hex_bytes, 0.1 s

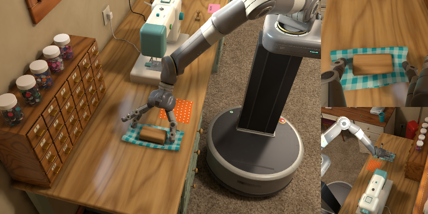R -43 984 836, -29 80 -53, -92 -9 37, 148, tips 0 -86 177, 30 124 158, 0 86 178, -30 124 157. Camera 1022, -1 71 70, 100 1 0

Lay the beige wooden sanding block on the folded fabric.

8478097908008008000008007F27FF800800800800800800800800800
